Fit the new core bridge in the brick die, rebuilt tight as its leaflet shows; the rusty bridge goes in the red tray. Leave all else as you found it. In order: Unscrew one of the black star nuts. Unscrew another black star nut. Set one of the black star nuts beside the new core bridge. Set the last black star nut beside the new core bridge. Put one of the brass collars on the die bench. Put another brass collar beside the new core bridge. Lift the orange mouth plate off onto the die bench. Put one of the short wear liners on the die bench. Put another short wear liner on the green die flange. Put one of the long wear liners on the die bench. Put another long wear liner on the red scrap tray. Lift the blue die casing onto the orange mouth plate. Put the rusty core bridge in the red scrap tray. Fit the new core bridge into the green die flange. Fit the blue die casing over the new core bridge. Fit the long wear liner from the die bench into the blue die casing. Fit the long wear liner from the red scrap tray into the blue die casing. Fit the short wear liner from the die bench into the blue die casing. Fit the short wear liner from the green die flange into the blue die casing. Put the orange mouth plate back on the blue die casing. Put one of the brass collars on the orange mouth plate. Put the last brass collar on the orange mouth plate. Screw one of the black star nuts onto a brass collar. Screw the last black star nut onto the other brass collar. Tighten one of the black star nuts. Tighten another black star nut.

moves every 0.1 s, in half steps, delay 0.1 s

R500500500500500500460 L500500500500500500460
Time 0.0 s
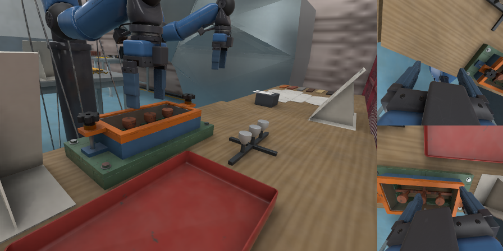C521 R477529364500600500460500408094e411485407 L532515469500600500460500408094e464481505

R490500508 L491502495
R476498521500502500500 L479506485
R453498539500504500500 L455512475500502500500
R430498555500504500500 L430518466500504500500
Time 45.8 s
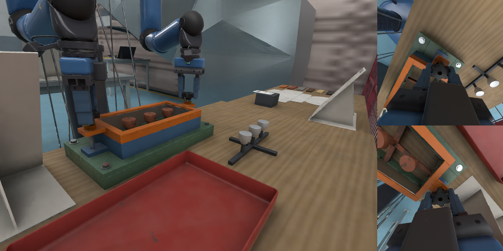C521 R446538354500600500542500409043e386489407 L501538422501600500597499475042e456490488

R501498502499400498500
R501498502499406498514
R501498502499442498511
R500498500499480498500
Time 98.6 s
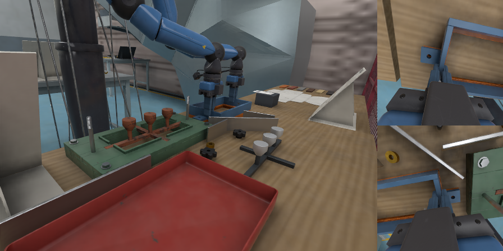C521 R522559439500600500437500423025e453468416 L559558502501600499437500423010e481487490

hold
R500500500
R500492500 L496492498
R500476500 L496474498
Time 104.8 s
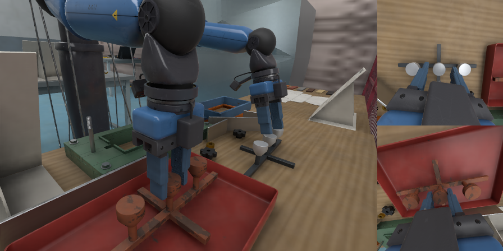C521 R495552314500600500437500422036e435475365 L560547375523594475426500432056e493473447

R501508502
hold
R500494503
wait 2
L498512501
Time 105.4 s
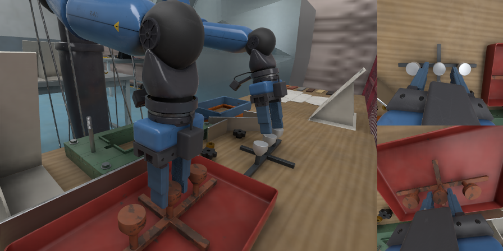C521 R495554314500600500437500422036e436474364 L560547375523594475426500432056e493473447

L500526503
L500530503
L500528503
L498520501
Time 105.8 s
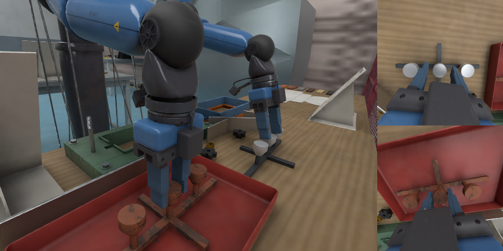C521 R495554314500600500437500422036e436474364 L560553375523594475426500432056e495471445

L498510501
hold
hold
L500498503500500500460
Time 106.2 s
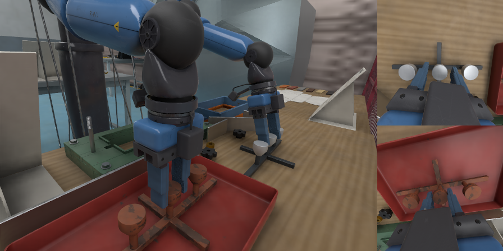C521 R495554314500600500437500422036e436474364 L560555375523594475426500432056e495471445

L500498503500500500460
L498498501500500500460
L498498501500500500460
L498498501500500500464
hold
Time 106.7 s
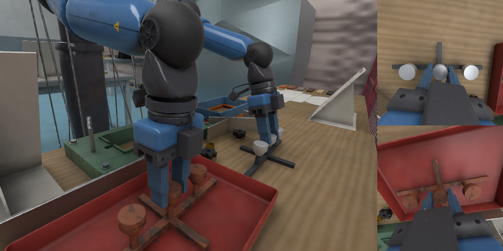C521 R495554314500600500437500422036e436474364 L560555375523594475426500432035e495470445

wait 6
R500500503500500500521
hold
hold
hold
hold
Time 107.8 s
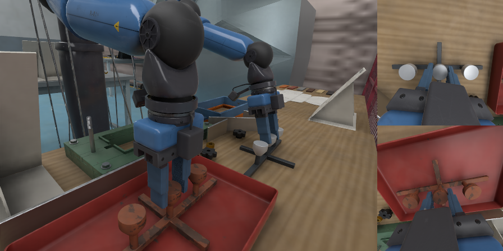C521 R496554315501600500437500422051e436474364 L560555375523594475426500432035e495470445

hold
R498492501 L498492501
R500478500 L497478502
R497468502 L482460503
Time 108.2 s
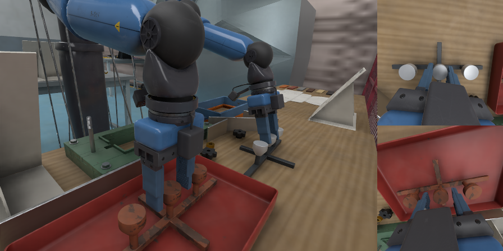C521 R496553315500600500437500422057e435475365 L559555376523594475427500432035e494471446

R490460507 L461442503
R473460521 L434432510
R449468546 L418434511497502500500
R431476566 L408450511
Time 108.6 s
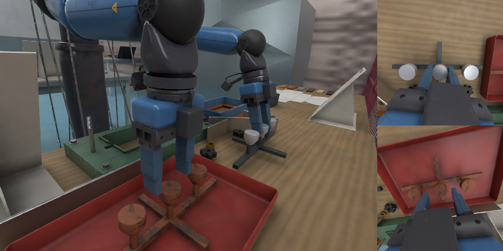C521 R492545317500600500437500422057e428480371 L549545377523594476426500432035e483480454

R425480577 L402472513
R425482582 L400482514
R427482583 L402482513
R425482582 L402480513
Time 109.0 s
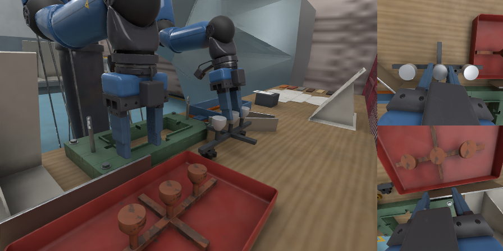C521 R476541334501600499437500422057e411488386 L527541381522594476426500433035e470486464

R420484578 L399480512
R414482573 L400482514
R408480564 L398488515
R402478549501502502500 L397496514499502498500
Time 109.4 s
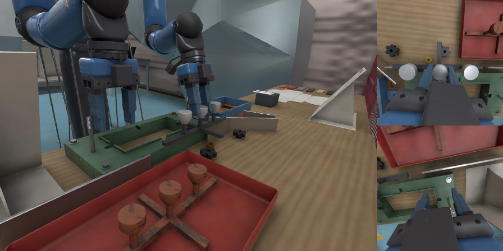C521 R459537350501600499438500422057e393490400 L506539384523594475426500433035e462489473

R399474530 L397500514
R397472504 L403500515
R399474478 L409498513
R407482455 L424496510
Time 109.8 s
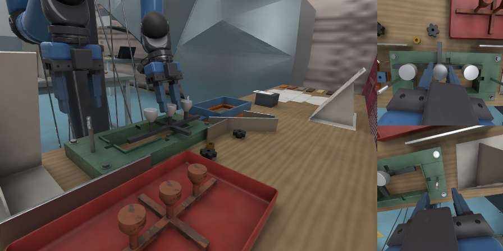C521 R437531353501600500437500422057e384488413 L484541387523594475426501433035e458490481

R422490438 L446496506
R440494435 L470494502
R460500450 L488492501
R478502469 L497492500
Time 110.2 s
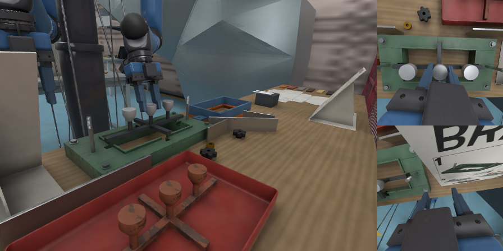C521 R421528341501600500437501423057e390489412 L474541388523594475426500433035e457490482

R491500487
hold
hold
hold
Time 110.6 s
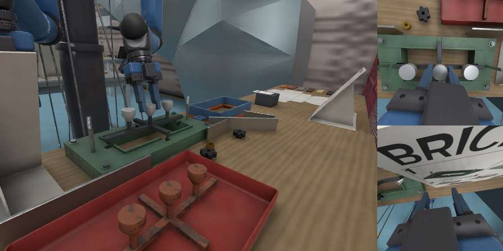C521 R420529338500600500437500422057e391489411 L474541388523594475426500433035e457490482

hold
hold
L498490501
hold
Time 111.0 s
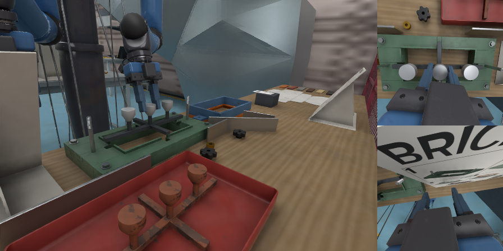C521 R420529338500600500437500422057e391489411 L474541388523594475426500433035e457490482

L497492502
hold
hold
L500498500
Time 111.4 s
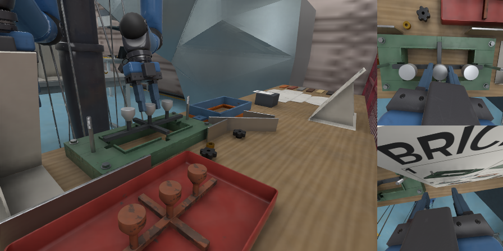C521 R420529338500600500437500422057e391489411 L473541388523594475426500433035e457490482

L500504500
L500506500500502500500
L498504501
L498500501
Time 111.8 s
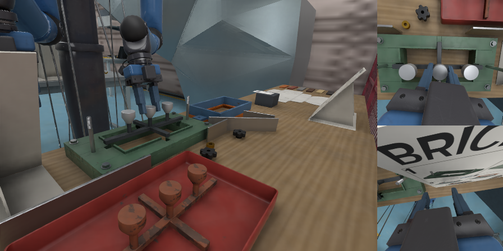C521 R420529338500600500437500422057e391489411 L474544387522594475425500434035e457490482

hold
hold
hold
L500492503500498500500
L500494503
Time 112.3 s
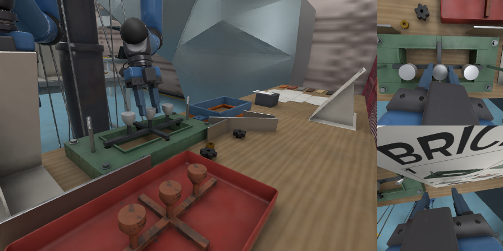C521 R420529338500600500437500422057e391489411 L474544388522594475425500433035e457490482

L500500500
L498506501500500500500
L498508501
L498508501
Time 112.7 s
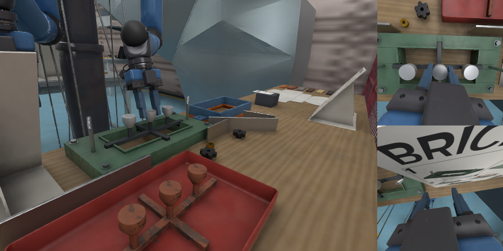C521 R420529338500600500437500422057e391489411 L474547388522594476426500433035e457490482

L498504501
hold
hold
L500500500500500500521
hold
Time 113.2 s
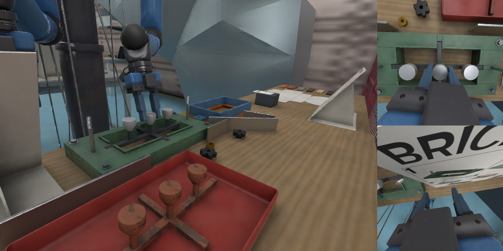C521 R420529338500600500437500422057e391489411 L474548388522594476426500433035e457490482

hold
hold
hold
L500500503
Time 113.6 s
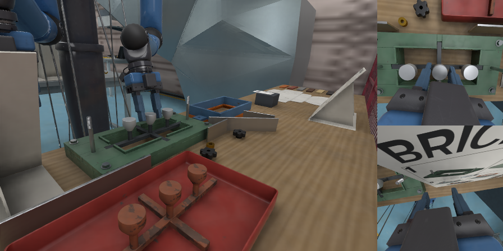C521 R420529338500600500437500422057e391489411 L474548387522594475426500433056e457490482

L500500503
hold
R507498507500500500472 L500490503
R518500519 L500474500
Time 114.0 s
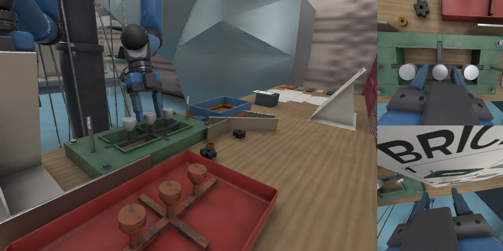C521 R420529339500600500437500423057e391489411 L474547388522594476426500433056e457490482

R537502535 L501456502
R558502555 L503444505
R570504568 L514450520503500500472
R573504573 L533468543504498502500
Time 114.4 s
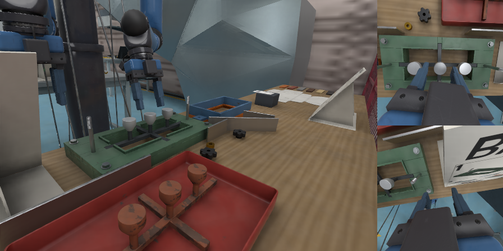C521 R432530350499600499437499422056e385488413 L475537389522595476425500433056e457490483

R577504575 L550484565505496504500
R577504575 L560492578505496504500
R579504574 L564496584505496504500
R579504574 L565494586505496504500
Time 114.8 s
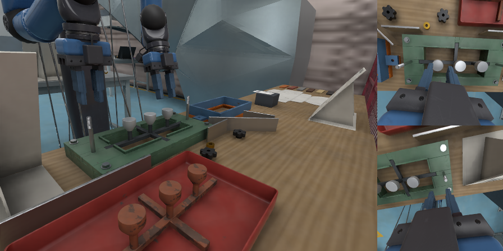C521 R448531366499600499437499422029e381488406 L487535406519596480427500431028e455490494

R579504574 L565494586505498504500
R578504572 L565498586506498505500
R578504572 L565500586508496504500
R579504574 L567504585507496503500
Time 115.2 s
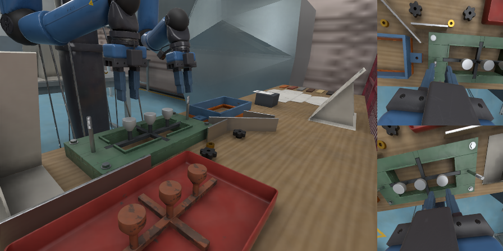C521 R465532383500600499437499422029e389490399 L501534425515598484429499430028e448489500

R579504574 L565510586505496504500
R579504574 L565518586505496504500
R579504574 L564524584508496504500
R579504574 L566524583508496504500
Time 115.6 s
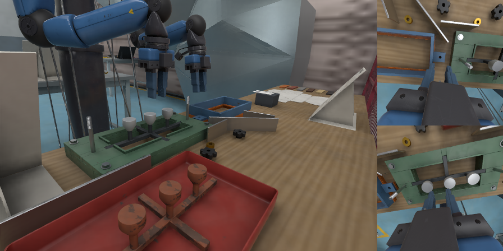C521 R482533399500600499437499422029e403490397 L515537444512599488431499428028e443488496

R579502574 L567522585507496503500
R579502574 L567522585507496503500
R579500574 L567520585508496504500
R579496574 L567520585506496505500
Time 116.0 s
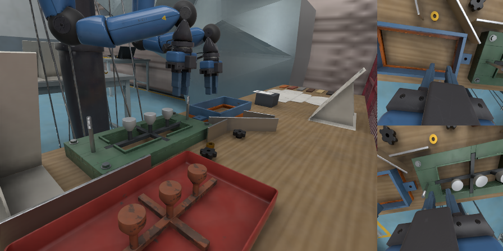C521 R498534416500600499437499423029e421487402 L529542463508599492432499426028e447489489

R573494569 L567520585506496505500
R563496558 L567520585508496504500
R551510548 L565518586508496504500
R542534539 L565518586506496505500
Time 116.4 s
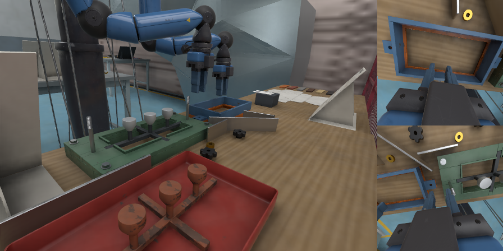C521 R512534429500600499437499423029e435481408 L543546481504600495435499424028e460490486

R540556536 L566518583505496504500
R541570537 L562518578507498503500
R536564534 L553514568507498503500
R524544524 L539510548505498504500
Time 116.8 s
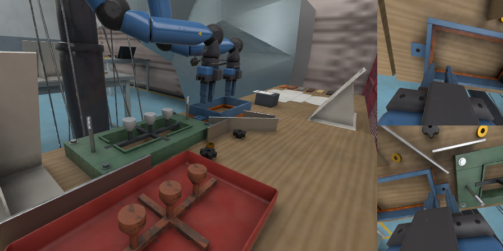C521 R520548437499600499437499423029e446474413 L555550499501600499436500423028e476488489

R515524514 L522506528
R505510504
L500496500
hold
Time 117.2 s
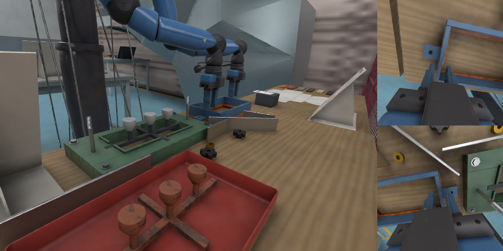C521 R522551439500600500437500422029e449471415 L558551502500600500437500423028e479487490

hold
hold
hold
R503500500 L503502500
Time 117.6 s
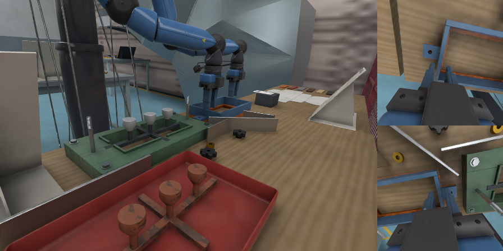C521 R522551439500600500437500423029e449471415 L558551502500600500437500423028e479487490

hold
hold
hold
R498524501 L498524501
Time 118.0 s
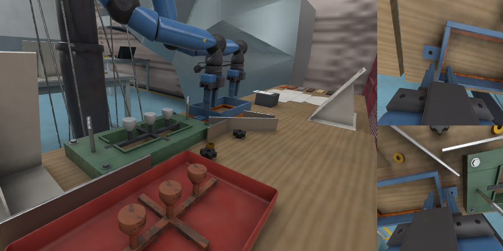C521 R523551439500600500437500422029e450471415 L559551502500600500437500423028e480487490

R497544502 L500544500
R498536501 L501536502
R501516502 L501516502
L500504500
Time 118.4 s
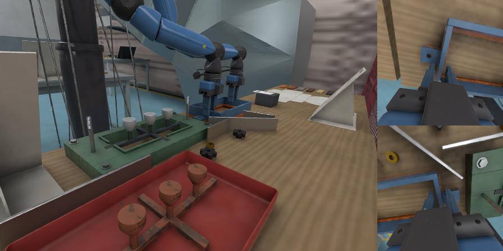C521 R523558439500600500437500423029e453468416 L559558502500600500437500423028e481487490

hold
R499498498500500500472 L499498498500500500472
hold
hold
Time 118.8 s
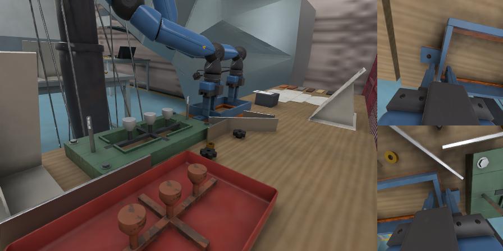C521 R522558439500600500437500423020e453468416 L559558502500600500437500423028e481487490

hold
R499500498500500500500
hold
R499496498 L500496500
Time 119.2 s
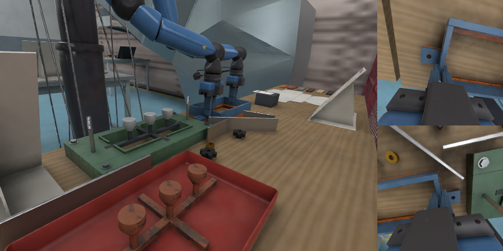C521 R523558439500600500437500423010e453468416 L559558502500600500437500423010e481487490

R499482498 L498482501
R498460497 L496460498
R493424490 L494424492
R486398483 L487396485
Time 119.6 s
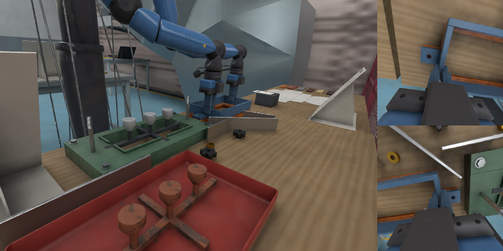C521 R522552438499600500437499423010e448472414 L558552501499600500437499423010e479488489

R478380479 L481376479
R474382474 L476378476
R470404465 L471400466
R463434455 L463430455
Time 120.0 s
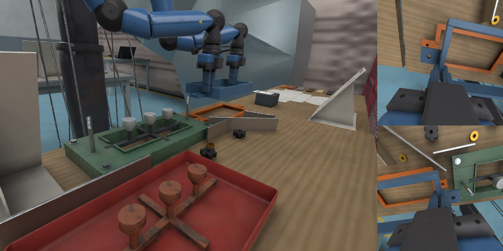C521 R517530433500600500437500422010e440478410 L553530495499600500437500422010e475488488

R449464438 L450462440
R437486424 L438484426
R428498419 L429496420
R427498417 L428496419
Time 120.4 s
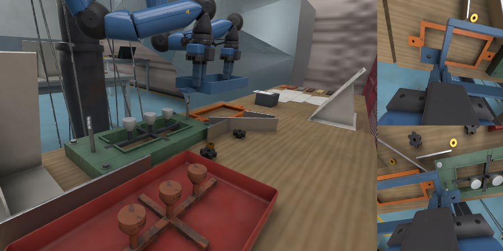C521 R505528417500600500437500422010e427485403 L541528480499600500437500422010e464490486

R426498420 L428494421
R429494420 L430492422
R429492420 L432492421
R432490421 L432490421
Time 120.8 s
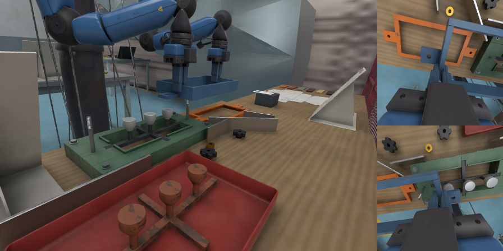C521 R490529399500600500437500422010e412489398 L526529462499600501437500422010e453490488

R429490420 L432488421
R429488420 L429486420
R429488420 L429486420
R429488420 L429488420
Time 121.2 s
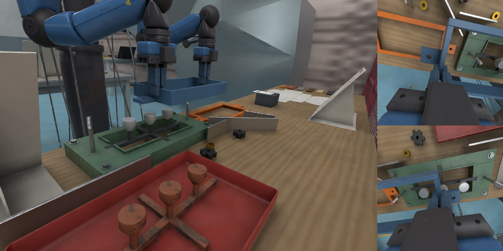C521 R476528381500600500437500422010e399490397 L511529444499600501437500422010e450490492

R429488420 L432488421
R430490422 L433488422
R435490426 L437488427
R442490435 L444490437
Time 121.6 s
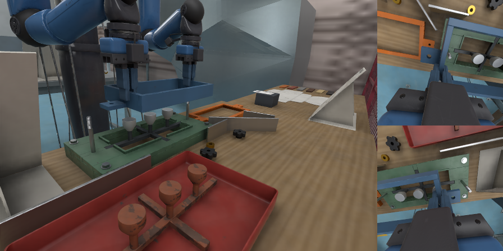C521 R461528363500600500437500422010e392490399 L497528426499600501437500422010e454490491

R460494457 L460494457
R478498479 L478498479
R491496494 L491496494
hold
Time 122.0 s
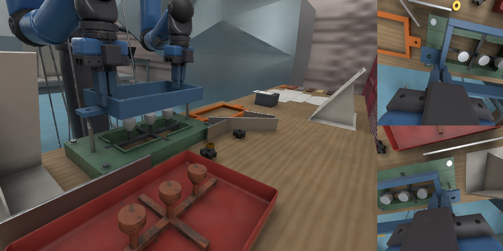C521 R455530356500600500437500422010e391490401 L491530419499600501437500422010e456490489

R500488503
hold
hold
R497492502
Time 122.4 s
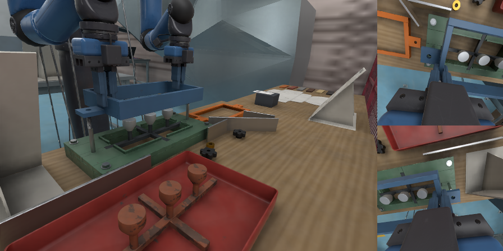C521 R456530357500600500437500422010e391490401 L491530420499600500437500422010e456490489

R497494502 L497490502498502497500
R497498502 L498498504
R497504502500502500500 L500504503
R498510504 L500508503
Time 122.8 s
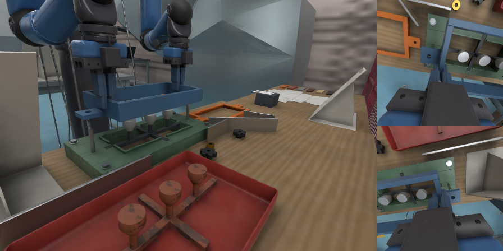C521 R455532357500600500437500422010e390490401 L491532420500600500437500422010e455490490

R498512501 L500510503
R498512501 L498510501
R498512501 L500508503
L500502503
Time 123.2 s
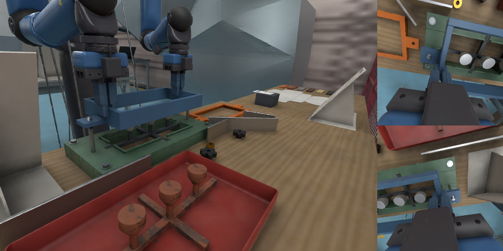C521 R455537357501600500437500422010e389490402 L491537420500600500437500422010e455490491

R498494501
hold
hold
R497490502
R497492502 L501490502
